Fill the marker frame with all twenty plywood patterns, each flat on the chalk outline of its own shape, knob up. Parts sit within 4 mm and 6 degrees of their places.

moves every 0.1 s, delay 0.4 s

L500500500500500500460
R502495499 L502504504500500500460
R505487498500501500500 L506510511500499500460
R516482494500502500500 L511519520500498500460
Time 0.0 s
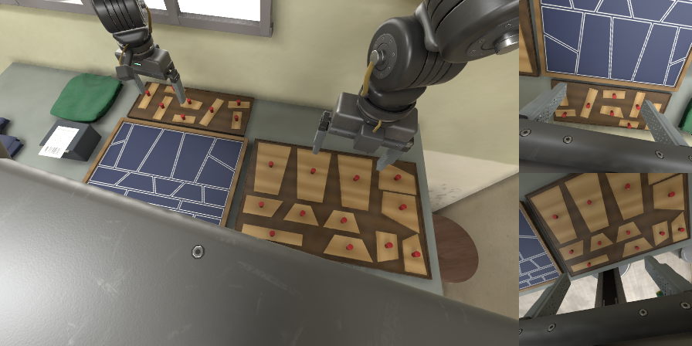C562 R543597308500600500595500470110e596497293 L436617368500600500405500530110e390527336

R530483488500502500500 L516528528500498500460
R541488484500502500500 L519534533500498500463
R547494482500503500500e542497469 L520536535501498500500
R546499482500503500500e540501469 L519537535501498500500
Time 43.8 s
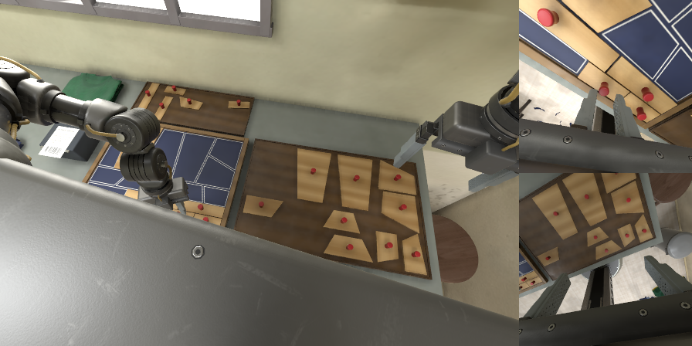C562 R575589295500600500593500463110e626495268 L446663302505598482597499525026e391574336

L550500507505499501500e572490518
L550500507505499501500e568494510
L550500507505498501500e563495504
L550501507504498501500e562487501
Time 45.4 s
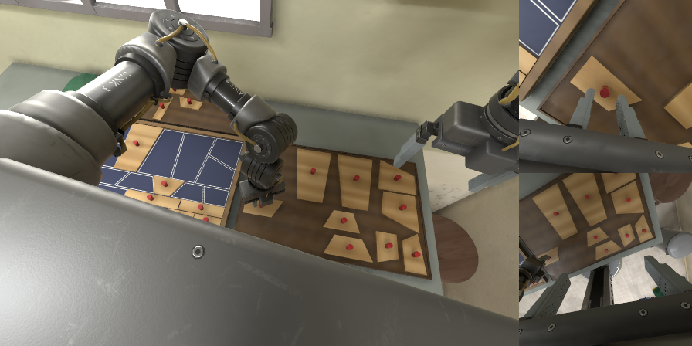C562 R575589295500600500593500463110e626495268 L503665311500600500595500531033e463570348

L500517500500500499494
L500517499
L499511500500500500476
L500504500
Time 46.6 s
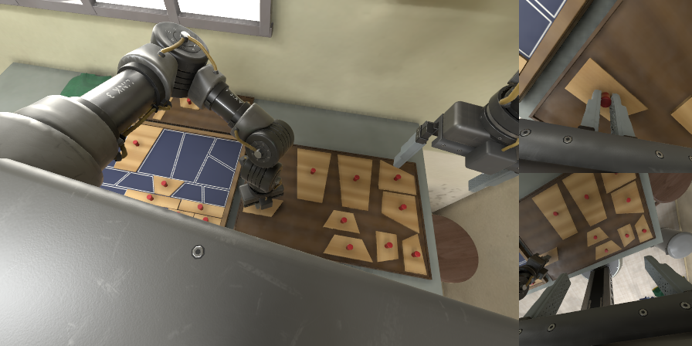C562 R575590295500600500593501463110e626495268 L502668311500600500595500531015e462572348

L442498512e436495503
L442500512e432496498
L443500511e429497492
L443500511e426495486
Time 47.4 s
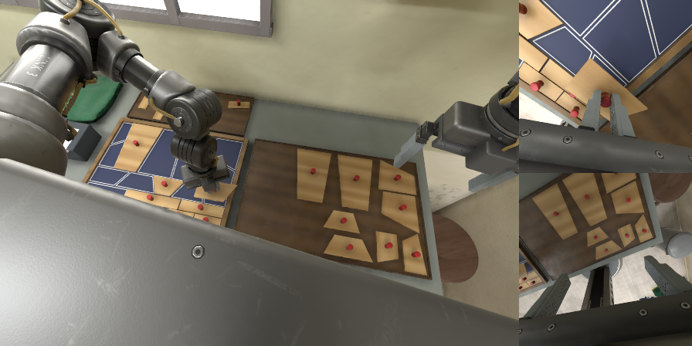C562 R575589295499600500593501463110e626495268 L461658319500600500595500531015e415561349

L443499512
L443499512
L443500511
L443500511
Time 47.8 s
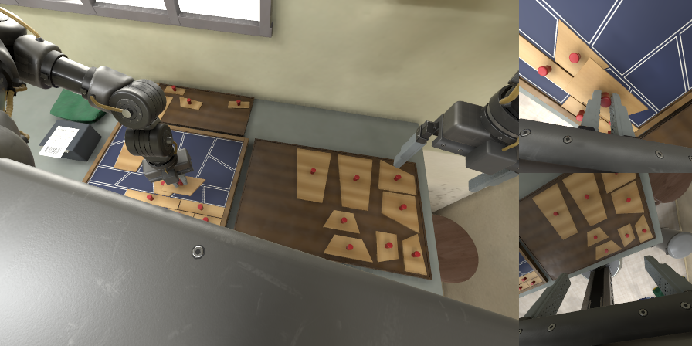C562 R575589295499600500593501463110e626495268 L438658324500600500595500531015e385558335

L443500512
L443500512
L443500512
L444502511
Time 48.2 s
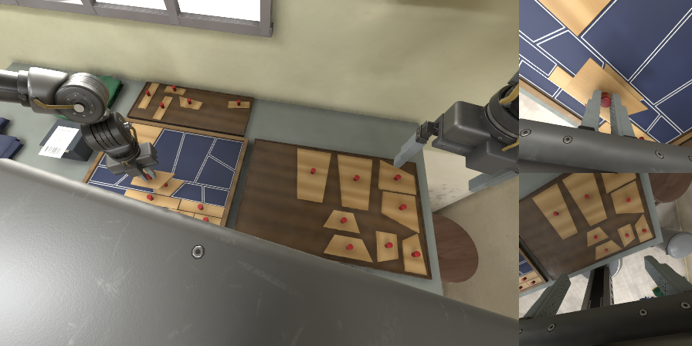C562 R575589295499600500593501463110e626495268 L413658329500600500595500530015e364555314

L448509510
L456517509
L472521506
L490521503
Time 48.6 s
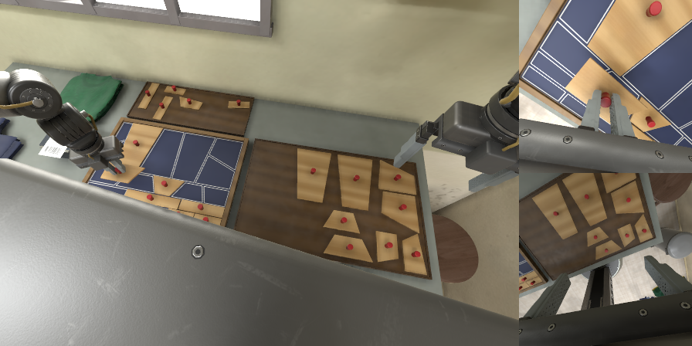C562 R575589295499600500593501463110e626495268 L392658334501600500595500530015e356554302

L499513500
hold
hold
hold
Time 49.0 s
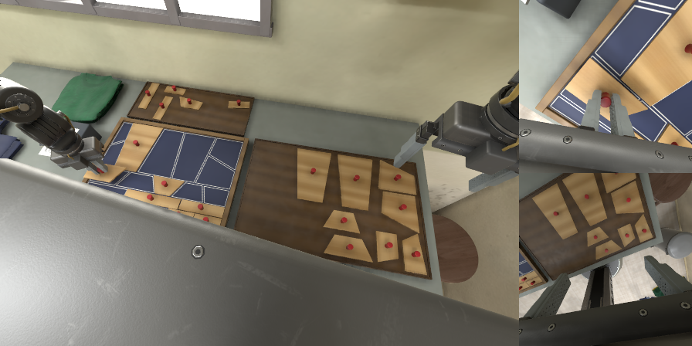C562 R575589295500600500593500463110e626495268 L377666337500600499595500530015e355555298

L501502500500501500500
L501503501
L501505500
L500506500
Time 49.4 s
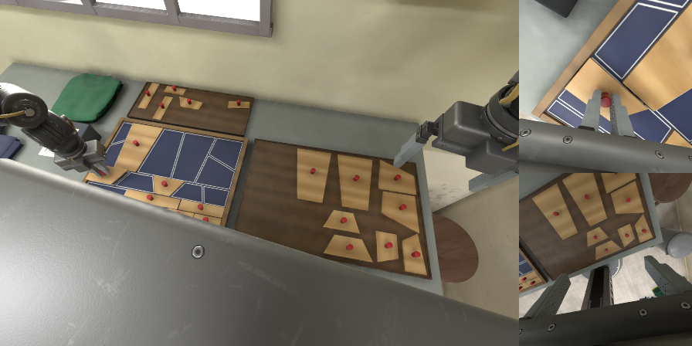C562 R575589295500600500593501463110e626495268 L377667337500600500595500530015e355555299

L500505500
L500503499500500500511
hold
L500500500
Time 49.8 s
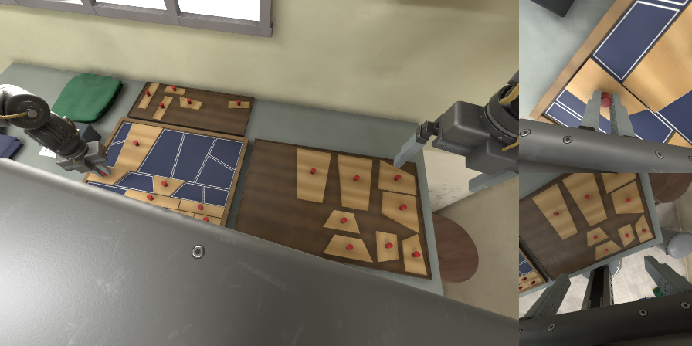C562 R575589295500600500593500463110e626495268 L377669337500600500596500529015e355555299

hold
hold
hold
L501489500501500500500
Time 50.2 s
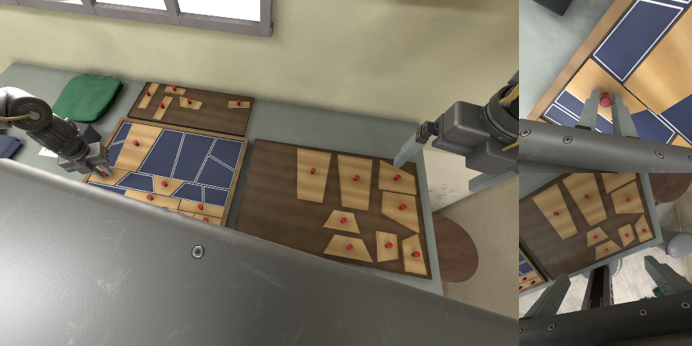C562 R575589295500600500593500463110e626495268 L377670337500600500596500529026e356556300

L502478504502500500500
L507474519504500501500
L514478535507500503507
L519487547508499503500
L520495553509499503500e517500533
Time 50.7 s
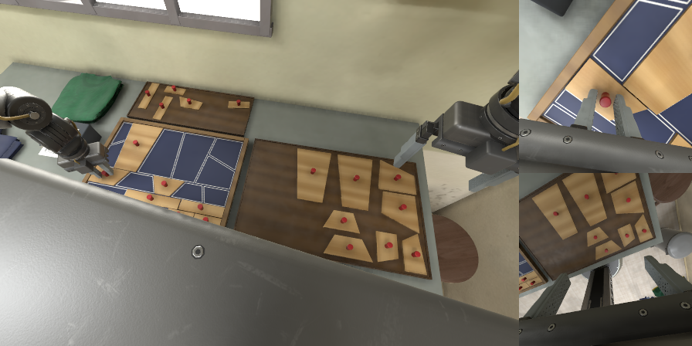C562 R575589295500600500593500463110e626495268 L377669337500600500596500529026e355555299

L520500554509500503500
L520499553509500503500
L521499551509500503500
L520499552509500503500
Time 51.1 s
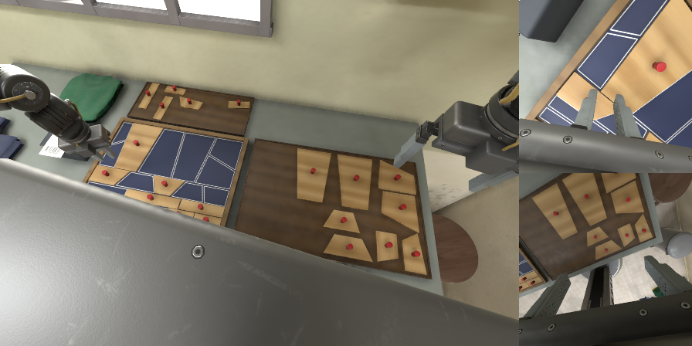C562 R575589295500600500593500463110e626495268 L383660352497599510595500530033e359554306

L520500552509500503500
L520500552509499503500
L520499552509499503500e531506529
L520499551509500503500e532506527
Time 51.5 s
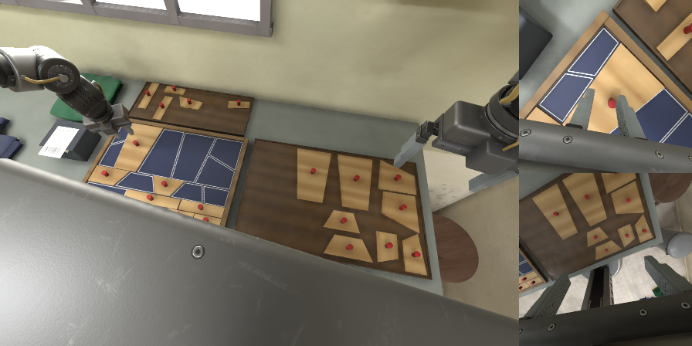C562 R575589295500600500593500463110e626495268 L390660372493597521595500530033e366555317

L520499552510500503500e534507526
L520499552509500503500
L520499553509500503500
L520500552509500503500
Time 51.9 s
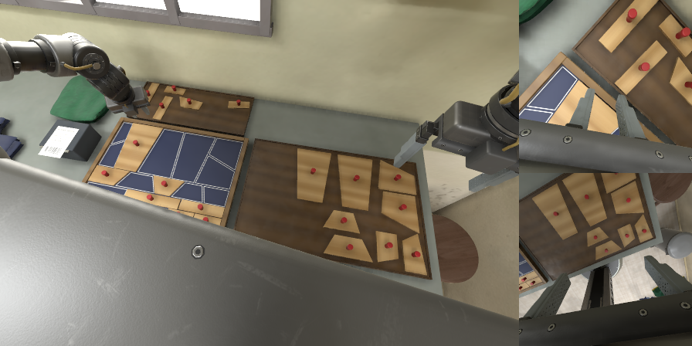C562 R575590295500600500593500463110e626495268 L400660396489593535595500531033e382559332

L519503549509500503500
L517506544509500503500
L512511531507499503500
L507514517505500502500
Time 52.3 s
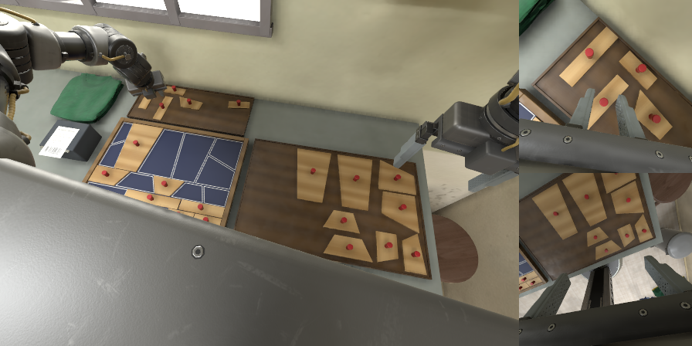C562 R575590295500600500593500463110e626495268 L409660419485588546595500531033e398564342

L502510507
hold
hold
hold
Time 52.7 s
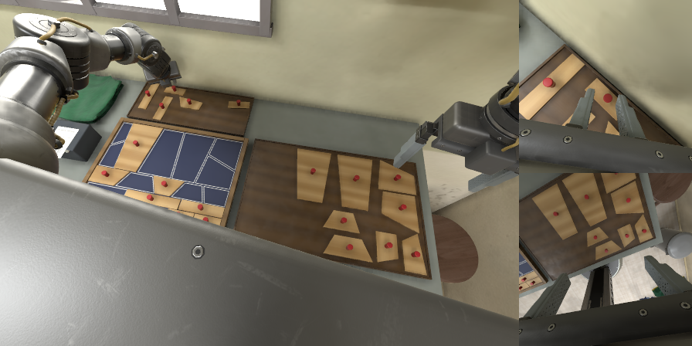C562 R575590295500600500593500463110e626495268 L415663435482582555595500532033e414573346

L500507499
L500514499500499500494
L500517499
L500514500500500500476
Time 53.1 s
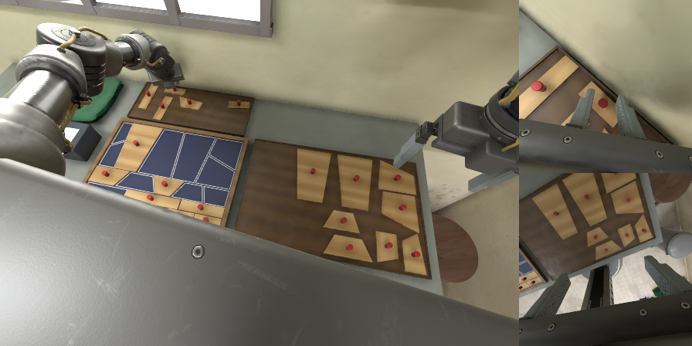C562 R575590295500600500593500463110e626495268 L416665436482581556595500531033e415574346

hold
hold
hold
hold
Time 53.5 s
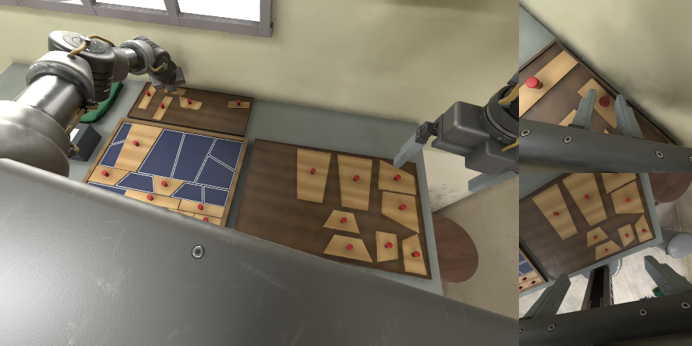C562 R575590295500600500593501463110e626495268 L415670435481581556595500532020e419579346

L500490500500500500494
L499478498
L494467487
L489466472e451460492
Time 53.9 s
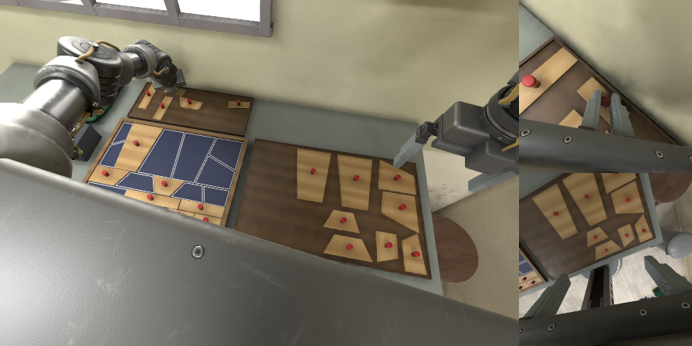C562 R575590295500600500593501463110e626495268 L415671436481581556595500532014e419580346

L484474458500499500500e446467484
L481488450e448480477
L478498446e451488473
L478500446
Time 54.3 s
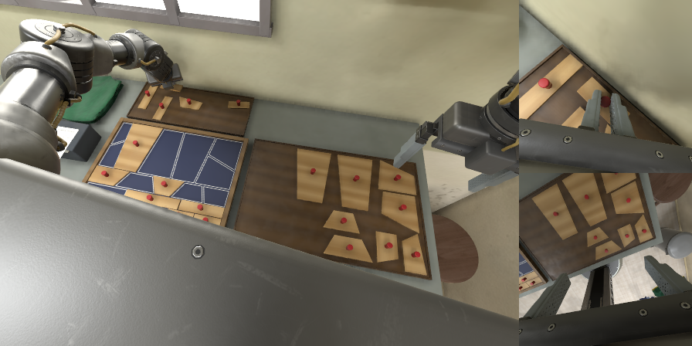C562 R575590295499600500593501463110e626495268 L413660430481580556595500532014e404567344

L479501446499499500500
L479500446
L479500446
L479501445
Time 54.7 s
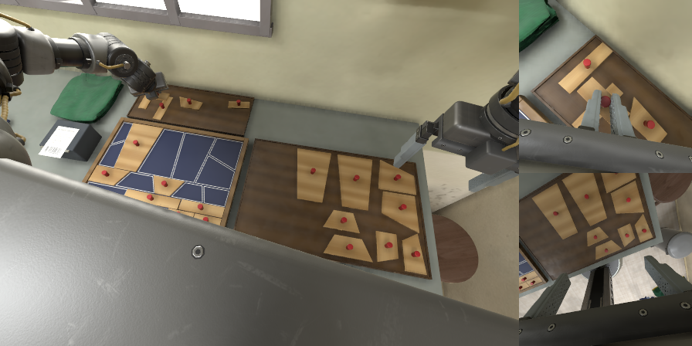C562 R575589295499600500593501463110e626495268 L405656409480580556595500532014e384560334

L479501445500499499500
L478501446
L478501446500499500500
L480500446
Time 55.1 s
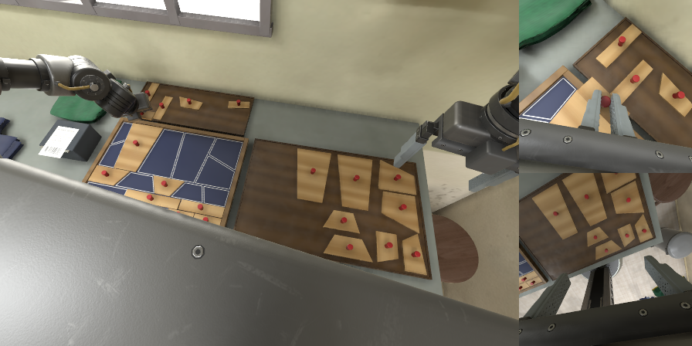C562 R575589295499600500593501463110e626495268 L396656386480581556594501533014e368558320

L480500446
L479500446
L479500446500499500500
L480500447
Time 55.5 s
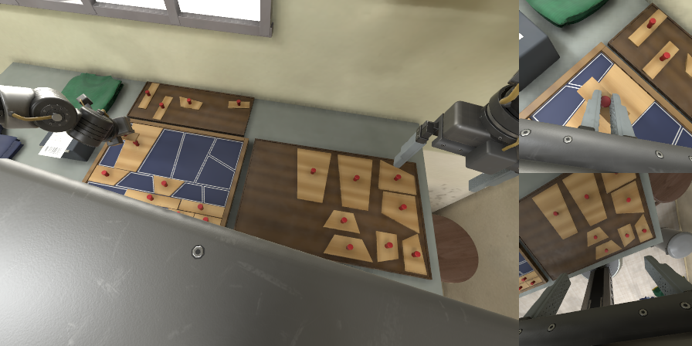C562 R575589295500600500593501463110e626495268 L388657366479581555594500535014e359557306

L480501447e491484471
L480503448e496484484
L481509452e499495501
L483517460501499500500e502510514
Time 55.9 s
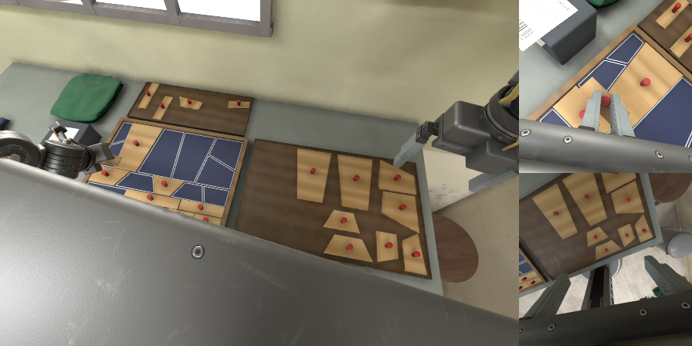C562 R575589295500600500593501463110e626495268 L379656341479581555593500536014e349552284

L490521477e504519519
L496521491
L500513499
L500505500
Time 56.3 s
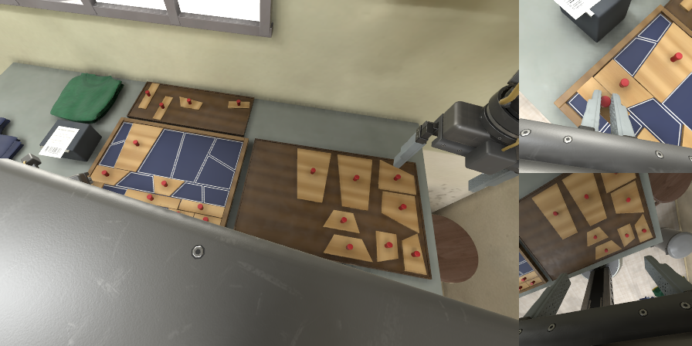C562 R575590295500600500593501463110e626495268 L371660321479581555593500536014e348550282

hold
hold
L501501500
L501503501
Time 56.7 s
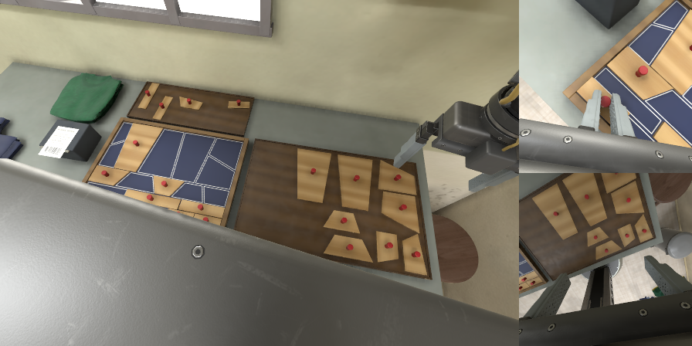C562 R575589295500600500593500463110e626495268 L370666318478581555593500536014e350556286

L500506501
L500506500
L500505499
L500503499500500500511
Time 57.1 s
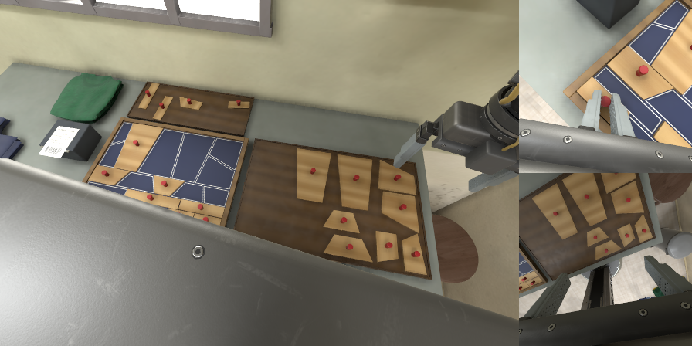C562 R575589295500600500593501463110e626495268 L370667318478580555593500536014e350556287

hold
hold
hold
hold
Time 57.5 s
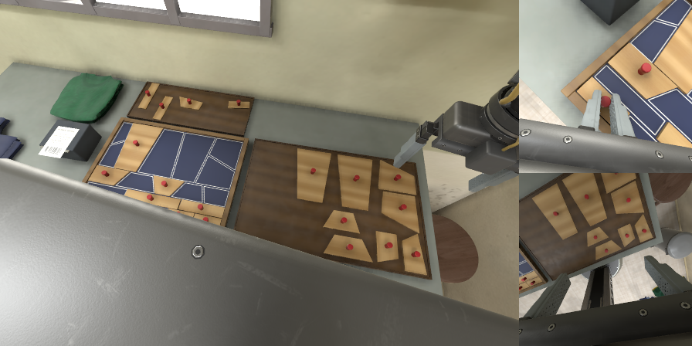C562 R575589295500600500593500463110e626495268 L370669318478580555593500536014e351558288

hold
L501490501
L502480504499499500500
L506478515497497499500
Re499500500 L512482529496495498508e498476494
L516488538495494498500e501487504
